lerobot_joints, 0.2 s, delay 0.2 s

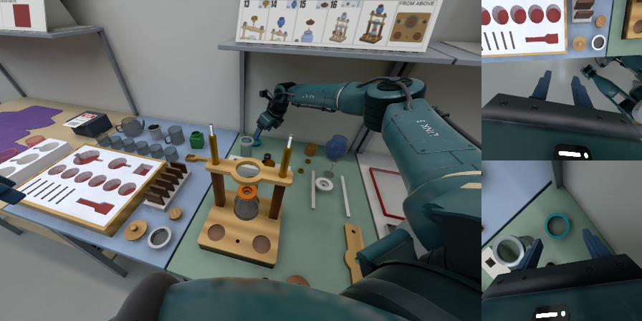R joints 93 43 -113 55 -71 52 -16, 658 -370 851, 37 12 -92, 39 -92 4, 77. L joints 116 61 -101 107 -72 87 -9, 443 258 1027, 11 -16 -98, -82 -57 0, 40. Torso joints 336. Base. Head -23 42. Camera 106 -33 1271, 68 -29 -67, -39 -92 0
{"right_j1.pos": 93.3, "right_j2.pos": 42.6, "right_j3.pos": -113.1, "right_j4.pos": 54.8, "right_j5.pos": -71.3, "right_j6.pos": 51.7, "right_j7.pos": -15.7, "right_grip.pos": 70, "left_j1.pos": 116.4, "left_j2.pos": 61.4, "left_j3.pos": -100.6, "left_j4.pos": 107.4, "left_j5.pos": -72.3, "left_j6.pos": 87.2, "left_j7.pos": -9.3, "left_grip.pos": 36, "t1.pos": 336.3, "forward.pos": 0.0, "left.pos": 0.0, "turn_left.pos": 0.0, "pan.pos": -23.2, "tilt.pos": 42.2}

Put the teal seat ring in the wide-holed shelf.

{"right_j1.pos": 88.7, "right_j2.pos": 35.1, "right_j3.pos": -110.1, "right_j4.pos": 43.6, "right_j5.pos": -68.1, "right_j6.pos": 51.5, "right_j7.pos": -19.1, "right_grip.pos": 70, "left_j1.pos": 116.4, "left_j2.pos": 61.4, "left_j3.pos": -100.6, "left_j4.pos": 107.4, "left_j5.pos": -72.2, "left_j6.pos": 87.2, "left_j7.pos": -9.4, "left_grip.pos": 36, "t1.pos": 336.3, "forward.pos": -0.1, "left.pos": 0.1, "turn_left.pos": 0.0, "pan.pos": -23.2, "tilt.pos": 42.2}
